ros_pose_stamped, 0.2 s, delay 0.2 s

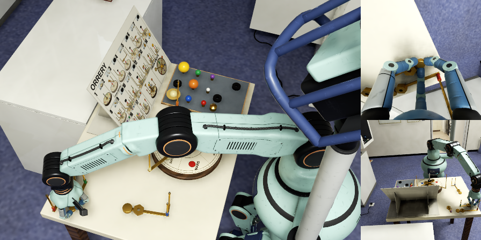R 584 323 15, 0 1 -100, 80 59 1, 16, tips 0 -16 146, 14 8 146, -14 8 146. Base. Camera 113 698 1265, 19 -54 -82, -92 -38 4
pose: {position: {x: 0.5843, y: 0.3232, z: 0.0155}, orientation: {x: -0.450, y: -0.893, z: -0.006, w: 0.000}}
gripper: {position: 0.0157}
thumb: {thumb_x: 0.0000, thumb_y: -0.0160, thumb_z: 0.1461}
index: {index_x: 0.0138, index_y: 0.0079, index_z: 0.1459}
middle: {middle_x: -0.0135, middle_y: 0.0079, middle_z: 0.1459}
base: {forward: 0.0000, left: 0.0000, turn_left: 0.000}

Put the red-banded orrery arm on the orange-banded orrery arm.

pose: {position: {x: 0.5732, y: 0.3221, z: 0.0153}, orientation: {x: -0.450, y: -0.893, z: -0.006, w: 0.000}}
gripper: {position: 0.0007}
thumb: {thumb_x: 0.0000, thumb_y: -0.0125, thumb_z: 0.1446}
index: {index_x: 0.0090, index_y: 0.0053, index_z: 0.1436}
middle: {middle_x: -0.0084, middle_y: 0.0051, middle_z: 0.1437}
